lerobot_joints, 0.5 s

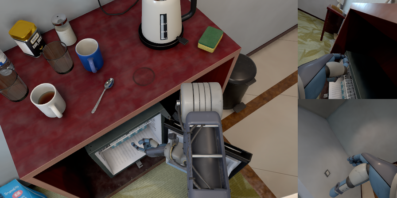R joints 14 -42 16 145 79 -33 19, 508 -190 1378, 100 3 -8, 4 -99 9, 81, tips 13 -10 103, 18 89 104, 3 90 105, -11 90 102. L joints -17 83 2 111 65 -74 107, 648 171 739, 93 22 -28, 30 -91 29, 0, tips 28 -65 79, 24 -93 102, 4 -33 53, -9 -31 49. Torso joints 584. Camera 300 195 1668, 48 -8 -87, -27 -96 -6
{"right_j1.pos": 13.8, "right_j2.pos": -41.5, "right_j3.pos": 16.2, "right_j4.pos": 145.2, "right_j5.pos": 78.9, "right_j6.pos": -33.5, "right_j7.pos": 19.2, "right_grip.pos": 100, "right_thumb_x.pos": 12.5, "right_thumb_y.pos": -10.3, "right_thumb_z.pos": 103.3, "right_index_x.pos": 17.8, "right_index_y.pos": 89.0, "right_index_z.pos": 104.3, "right_middle_x.pos": 3.3, "right_middle_y.pos": 89.6, "right_middle_z.pos": 105.3, "right_ring_x.pos": -10.6, "right_ring_y.pos": 89.9, "right_ring_z.pos": 102.2, "left_j1.pos": -16.8, "left_j2.pos": 83.1, "left_j3.pos": 2.3, "left_j4.pos": 111.1, "left_j5.pos": 65.1, "left_j6.pos": -74.1, "left_j7.pos": 107.1, "left_grip.pos": 0, "left_thumb_x.pos": 27.7, "left_thumb_y.pos": -65.3, "left_thumb_z.pos": 79.4, "left_index_x.pos": 24.0, "left_index_y.pos": -92.6, "left_index_z.pos": 101.6, "left_middle_x.pos": 4.2, "left_middle_y.pos": -33.4, "left_middle_z.pos": 53.3, "left_ring_x.pos": -8.6, "left_ring_y.pos": -31.2, "left_ring_z.pos": 49.1, "t1.pos": 584.5}

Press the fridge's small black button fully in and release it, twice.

{"right_j1.pos": 14.0, "right_j2.pos": -41.5, "right_j3.pos": 16.3, "right_j4.pos": 145.3, "right_j5.pos": 78.8, "right_j6.pos": -33.4, "right_j7.pos": 19.3, "right_grip.pos": 100, "right_thumb_x.pos": 12.5, "right_thumb_y.pos": -10.3, "right_thumb_z.pos": 103.3, "right_index_x.pos": 17.8, "right_index_y.pos": 89.0, "right_index_z.pos": 104.3, "right_middle_x.pos": 3.3, "right_middle_y.pos": 89.6, "right_middle_z.pos": 105.3, "right_ring_x.pos": -10.6, "right_ring_y.pos": 89.9, "right_ring_z.pos": 102.2, "left_j1.pos": -17.0, "left_j2.pos": 103.0, "left_j3.pos": -1.7, "left_j4.pos": 88.2, "left_j5.pos": 55.5, "left_j6.pos": -74.3, "left_j7.pos": 112.8, "left_grip.pos": 0, "left_thumb_x.pos": 27.5, "left_thumb_y.pos": -66.0, "left_thumb_z.pos": 79.2, "left_index_x.pos": 24.1, "left_index_y.pos": -92.4, "left_index_z.pos": 101.6, "left_middle_x.pos": 4.2, "left_middle_y.pos": -33.4, "left_middle_z.pos": 53.2, "left_ring_x.pos": -8.5, "left_ring_y.pos": -31.2, "left_ring_z.pos": 49.6, "t1.pos": 584.8}
